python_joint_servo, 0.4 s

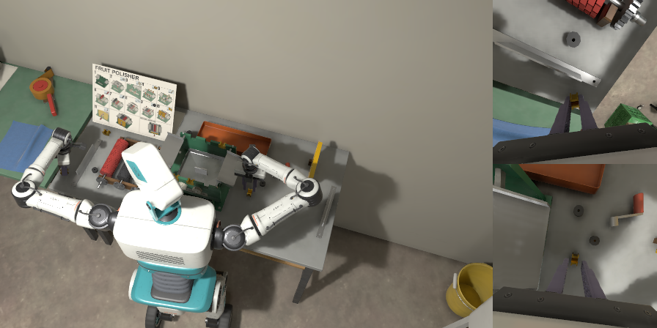R joints 116 54 -123 118 -81 74 63, 399 -250 63, 0 -1 -100, -9 -100 1, 31. L joints 108 85 -116 91 -102 90 -58, 363 602 38, -11 24 -97, -91 -42 0, 18. Torso joints 352. Base. Camera -559 -346 1832, 52 6 -85, 15 -99 2
right.servo_j([2.028, 0.945, -2.140, 2.051, -1.418, 1.293, 1.094])
right.gripper.move(0.031)
left.servo_j([1.879, 1.488, -2.023, 1.591, -1.776, 1.563, -1.019])
left.gripper.move(0.018)
torso.move(0.352)
base.move(0.000, 0.000, 0.000)

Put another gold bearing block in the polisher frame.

right.servo_j([2.027, 0.945, -2.141, 2.051, -1.419, 1.292, 1.094])
left.servo_j([1.984, 1.402, -1.967, 1.698, -1.709, 1.733, -0.932])
left.gripper.move(0.000)
